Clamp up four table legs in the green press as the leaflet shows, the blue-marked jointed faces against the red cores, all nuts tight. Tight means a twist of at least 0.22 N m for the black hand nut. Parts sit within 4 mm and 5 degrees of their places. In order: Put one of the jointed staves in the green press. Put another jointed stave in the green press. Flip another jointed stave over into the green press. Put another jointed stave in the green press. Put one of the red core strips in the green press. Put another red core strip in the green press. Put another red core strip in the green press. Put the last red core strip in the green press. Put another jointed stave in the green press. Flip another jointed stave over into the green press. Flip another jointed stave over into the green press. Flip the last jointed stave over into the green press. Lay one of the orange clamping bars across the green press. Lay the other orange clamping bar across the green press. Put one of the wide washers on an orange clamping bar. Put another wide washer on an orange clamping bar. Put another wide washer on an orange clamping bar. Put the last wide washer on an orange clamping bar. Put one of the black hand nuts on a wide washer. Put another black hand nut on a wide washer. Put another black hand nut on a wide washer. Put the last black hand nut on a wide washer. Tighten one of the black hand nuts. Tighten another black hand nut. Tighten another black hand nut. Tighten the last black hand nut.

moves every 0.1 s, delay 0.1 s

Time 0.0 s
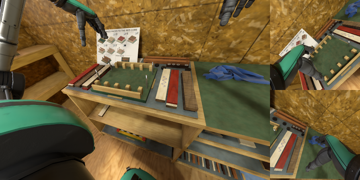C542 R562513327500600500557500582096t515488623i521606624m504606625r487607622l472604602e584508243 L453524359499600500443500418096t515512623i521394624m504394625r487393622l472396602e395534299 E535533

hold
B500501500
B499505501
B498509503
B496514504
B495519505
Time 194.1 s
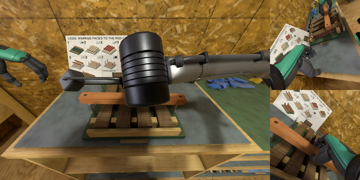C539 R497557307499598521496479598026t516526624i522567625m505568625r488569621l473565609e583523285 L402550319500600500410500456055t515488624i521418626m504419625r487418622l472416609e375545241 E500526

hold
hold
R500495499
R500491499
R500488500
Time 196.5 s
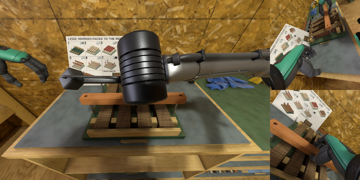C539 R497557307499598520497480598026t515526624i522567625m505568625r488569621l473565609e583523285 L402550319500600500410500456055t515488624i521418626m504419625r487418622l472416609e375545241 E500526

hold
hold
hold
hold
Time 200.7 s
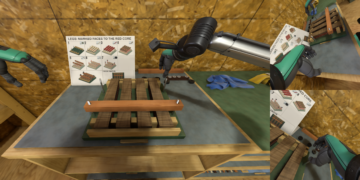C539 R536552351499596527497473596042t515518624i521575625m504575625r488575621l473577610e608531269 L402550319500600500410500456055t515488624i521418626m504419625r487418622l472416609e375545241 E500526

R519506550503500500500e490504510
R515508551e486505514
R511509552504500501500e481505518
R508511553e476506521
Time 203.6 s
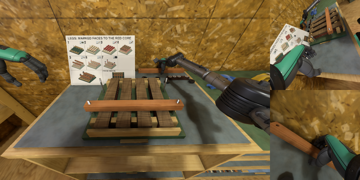C539 R552582413499593537499463593057t515511624i521583625m504583625r488584621l473586609e572545290 L402550319500600500410500456055t515488624i521418626m504419625r487418622l472416609e375545241 E500526

Rt500506500i500495500m500495500r500495500l500496500
hold
Rt500505500i500495500m500495500r500495500l500497500
Rt500504500i500495500m500495500r500495500l500497500
R500500499t500504500i500499500m501500500r500495500l500497500
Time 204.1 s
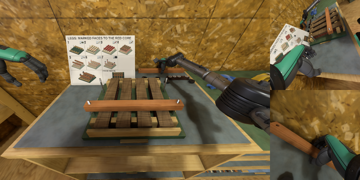C539 R552582413499593537499463593047t515516624i521578625m504578626r488578621l473581610e572545290 L402550319500600500410500456055t515488624i521418626m504419625r487418622l472416609e375545241 E500526

Ri500501500m500501500r500495500l500497500
Rt500504500r500495500l500497500
Rr499495500l500497500
Rt500504500l500497500
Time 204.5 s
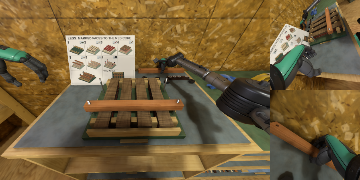C539 R552582413499593537499463593043t515521624i521578625m504579626r488573622l473577610e573545290 L402550319500600500410500456055t515488624i521418626m504419625r487418622l472416609e375545241 E500526

Rt500504500r499500500l500496500
Rr500501500
Rt500503500l500496500
Rt499503500l500496500
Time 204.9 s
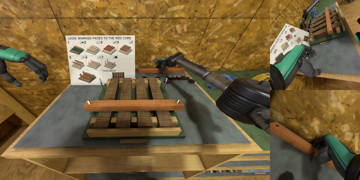C539 R552582413499593537499463593039t516525624i521578625m504579626r487573622l473573610e573545290 L402550319500600500410500456055t515488624i521418626m504419625r487418622l472416609e375545241 E500526

Rt499503500l500495500
Rt500503500l500495500
Rt500503500l500495500
Rt500503500l500494500
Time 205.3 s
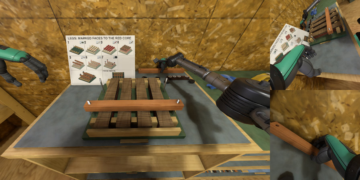C539 R552582413499593537499463593035t515528624i521578625m504579626r487573622l473567610e573545290 L402550319500600500410500456055t515488624i521418626m504419625r487418622l472416609e375545241 E500526

Rt500503500l500494500
Rt500503500l500494500
Rt500503500l500494500
Rt500499500m500499500
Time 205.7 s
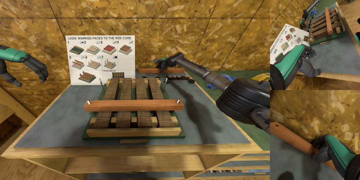C539 R552582413499593537499463593032t515532624i521578625m504579626r487573622l472559610e573545290 L402550319500600500410500456055t515488624i521418626m504419625r487418622l472416609e375545241 E500526

Rt501514495i500492499m500495499r500498500l500517500
Rt503529487i500483497m500490497r501496499
Rt504533484i499481496m501489497r501495499
Rt503526488i499486497m501492498r501493498
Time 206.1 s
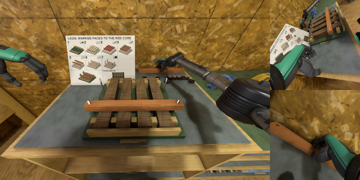C539 R552582413499593538499462593021t515539622i521574625m504576625r488573622l472573610e573545290 L402550319500600500410500456055t515488624i521418626m504419625r487418622l472416609e375545241 E500526

Rt503523490i499484497m500490498r500496499l500499499
R500496500t503523489i499483496m500489497
R500485500t503525488i499482496
R500469501t504526487i500481495m501488496
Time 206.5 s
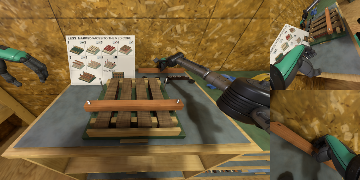C539 R552580413499593537499463593020t516540622i521574625m503577625r488570621l472573609e573544290 L402550319500600500410500456055t515488624i521418626m504419625r487418622l472416609e375545241 E500526

R500454500
R499446493t503528486i500479494m501487496e509475498
R498447483e523475493
R497457470t503529485i499478494m500486496r500498500
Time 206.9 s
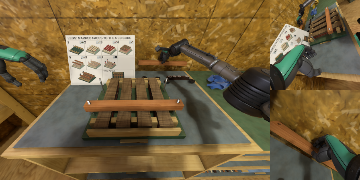C539 R551563411499593537499463593020t516540622i521574625m504577626r488570621l472573609e574538290 L402550319500600500410500456055t515488624i521418626m504419625r487418622l472416609e375545241 E500526

R495471457t504530483
R495483447t504531483i499477493m500485495
R494489443
R493490443e537496475
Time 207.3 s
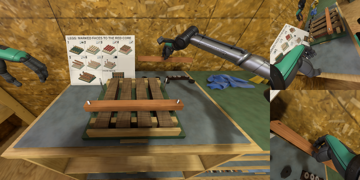C539 R549552394499592538499462592020t516541622i521575625m504577626r488569621l472573609e591533282 L402550319500600500410500456055t515488624i521418626m504419625r487418622l472416609e375545241 E500526

R492491444e531495476
R489492444e525495478
R483492446499500499500e518497483
R475492450e508494491
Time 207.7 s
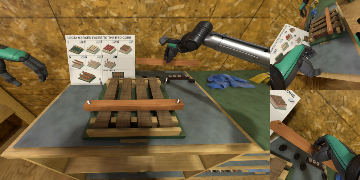C539 R545549371499592538499462592020t516541622i521575625m504577626r488569621l472573609e605532272 L402549319500600500410500456055t515488624i521418626m504419625r487418622l472416609e375545241 E500526

R466494455e499495500
R458494463e490491508
R452497471
R448499478
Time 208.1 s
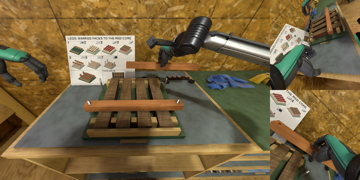C539 R531547355499592538499462592020t516541622i521575625m504577626r488569621l472573609e606530271 L402550319500600500410500456055t515488624i521418626m504419625r487418622l472416609e375545241 E500526

R446499483
R445499485e462491524
R446498486e459490522
R455501487i499476493m501484495r500500501e465494517
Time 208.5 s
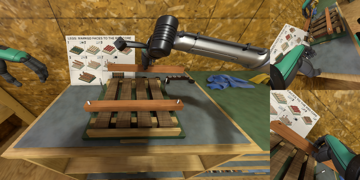C539 R509547348499593537499463593020t516541622i521575625m504577626r488569621l472573609e593527280 L402550319500600500410500456055t515488624i521418626m504419625r487418622l472416609e375545241 E500526

R470507491e476499511
R484508496
Ri500476493m501484494r500504501
R499500499
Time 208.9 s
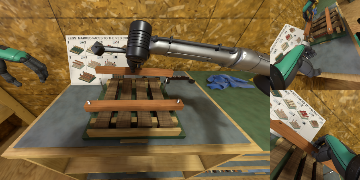C539 R497549345499593537499463593020t516541622i521575625m504577626r488569622l472573609e582525286 L402550319500600500410500456055t515488624i521418626m504419625r487418622l472416609e375545241 E500526

hold
Rt503530483r500495498
hold
hold
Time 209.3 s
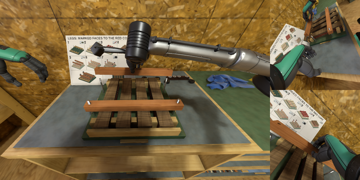C539 R497549344499593537499463593020t516541622i521574626m504577626r488569621l472573609e582525286 L402550319500600500410500456055t515488624i521418626m504419625r487418622l472416609e375545241 E500526

R500501497503500500500
R499502493505499499500
R499504491506499499500
R499504491505499499500r500500501
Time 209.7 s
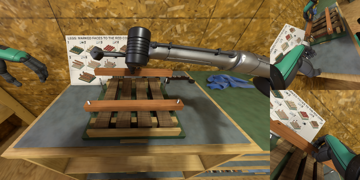C539 R497550343500591541498459591020t516541622i521574626m504577626r488568621l472573609e582526286 L402550319500600500410500456055t515488624i521418626m504419625r487418622l472416609e375545241 E500526

R499504493505499499500
R499502495504499499500r500501501
R500501497t504530483r500503501
hold
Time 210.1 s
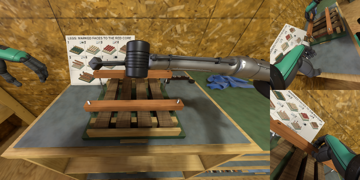C539 R497552341500588547496453588020t515541622i522574625m505577626r488568621l472573609e583527286 L402550319500600500410500456055t515488624i521418626m504419625r487418622l472416609e375545241 E500526

hold
Rt504530484i499477493m500484494r500498499
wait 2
R501501499
R501504499500501499500
R501507499
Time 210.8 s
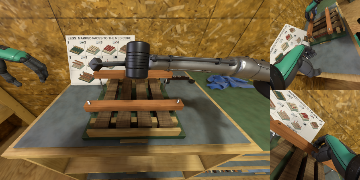C539 R497552341500588547496453588020t516541622i521575625m504577626r488568621l472573609e583527285 L402550319500600500410500456055t515488624i521418626m504419625r487418622l472416609e375545241 E500526

R500506499
R500506499
R500505500
R500503500
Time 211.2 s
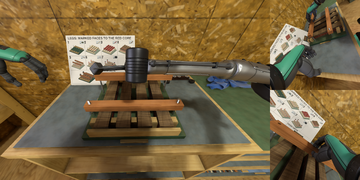C539 R497555340501589547496454588020t516541622i521575625m504577626r488568621l472573609e583528286 L402550319500600500410500456055t515488624i521418626m504419625r487418622l472416609e375545241 E500526

hold
hold
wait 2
R500505499
R500511499e501502500
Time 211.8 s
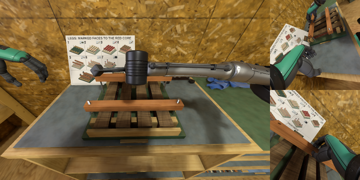C539 R497556341501589546496454589020t516541622i521575625m504577626r488568621l472573609e583529286 L402550319500600500410500456055t515488624i521418626m504419625r487418622l472416609e375545241 E500526

R500516499e502503500
R500516500
R500514499500499500500
R500509499
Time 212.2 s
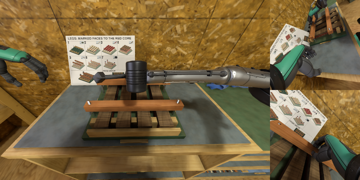C539 R497562341501589546496454589020t516541622i521575625m504577626r488568621l472573609e583530286 L402550319500600500410500456055t515488624i521418626m504419625r487418622l472416609e375545241 E500526

R500504499
hold
hold
hold
